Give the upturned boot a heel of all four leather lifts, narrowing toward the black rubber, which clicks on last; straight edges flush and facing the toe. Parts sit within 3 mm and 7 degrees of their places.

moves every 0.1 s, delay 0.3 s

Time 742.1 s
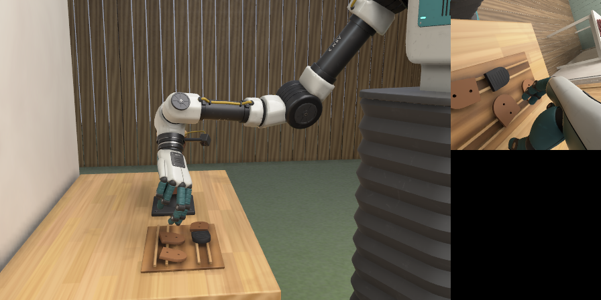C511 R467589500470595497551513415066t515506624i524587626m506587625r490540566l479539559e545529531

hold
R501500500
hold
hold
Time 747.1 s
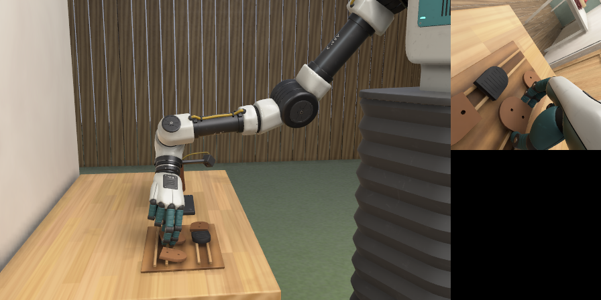C511 R465600497479598497526502403049t515515624i524579625m506579625r490540563l479539557e542528526

R492458510496506524500
R488455515496509528500r500501497l500501498
R485453519495511530500
R482449524494513528500
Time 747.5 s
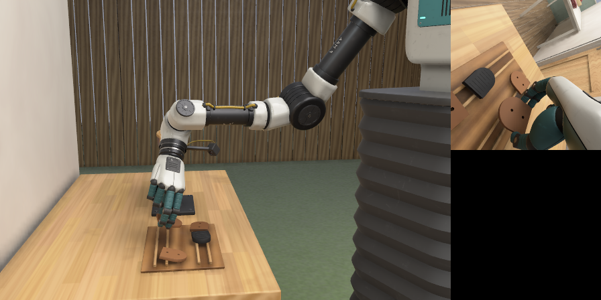C511 R463588499465593495522504403049t515515624i524579625m506578625r490540560l479540554e548530534

R480447529493515524500r500501499l500501498
R479449530493516517500
R482458527493514509500
R487469520495511504500r499501499
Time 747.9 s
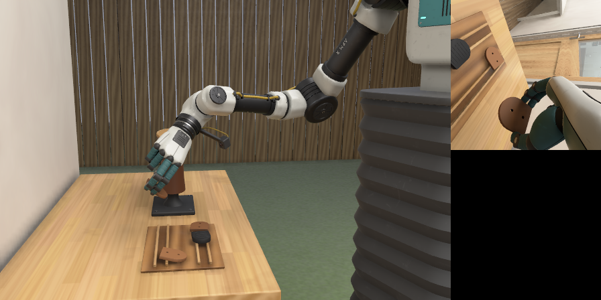C511 R457572505436577497508503400049t515515624i524579625m506578625r490541557l478541552e560528553

R492480513497507501500
R496490506499504501500
R498495503
R500498500
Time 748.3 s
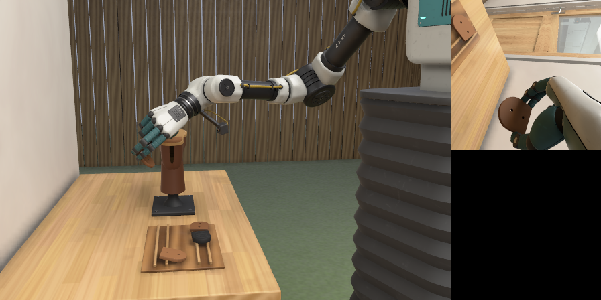C511 R450555516425566504489495401049t515515624i524579625m506578625r490542556l478542551e561519566

hold
hold
hold
hold
R500499499
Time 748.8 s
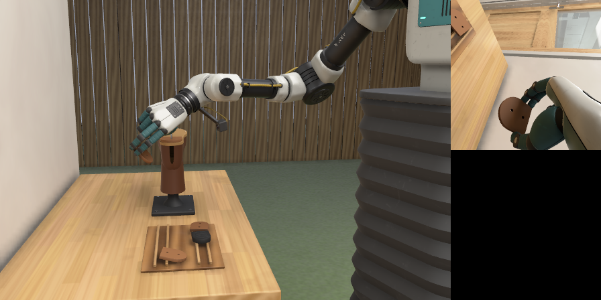C511 R449553518425566506486493401049t515515624i524579625m506578625r490542556l478542551e561517568

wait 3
B499504494
B498514479
B498525463
B497530456
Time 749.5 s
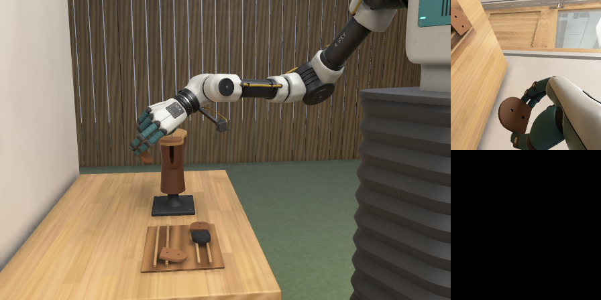C511 R449553519425566506486493401049t515515624i524579625m506578625r490542556l478542551e561518568

B497527459
B498517474
hold
hold
